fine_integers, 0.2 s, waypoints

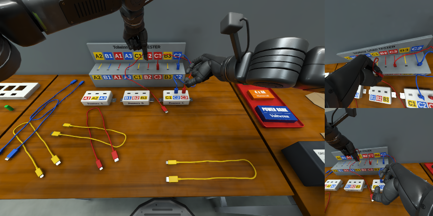R 531 -74 184, 17 68 -71, 98 -21 3, 15, tips 17 26 107, 17 68 108, 7 44 74, -10 40 66, -21 39 60. L 683 66 187, -7 -23 -97, -89 -43 17, 0, tips 9 -40 124, 17 -56 126, 6 -45 63, -10 -43 56, -22 -42 51. Base. Head 0 36. Camera 202 -1 422, 64 0 -77, 0 -100 0
53147,-7424,18399,-19676,-16146,-8377,1517,1732,2572,10667,1732,6778,10761,664,4399,7362,-959,4011,6584,-2143,3922,5975,68276,6600,18657,24745,-15205,903,0,875,-4005,12422,1725,-5612,12629,640,-4458,6292,-1040,-4260,5584,-2185,-4151,5088,0,0,0,-2,6269

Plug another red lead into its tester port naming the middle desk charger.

53057,-5736,18068,-20286,-15664,-8825,1516,1728,2581,10664,1727,6759,10753,665,4407,7298,-962,4025,6587,-2126,3920,5979,66086,6357,18496,25299,-12896,150,0,1647,-5801,11815,1873,-3830,11924,637,-4460,6286,-1062,-4282,5562,-2138,-4151,5079,-2,-12,2,-30,6266
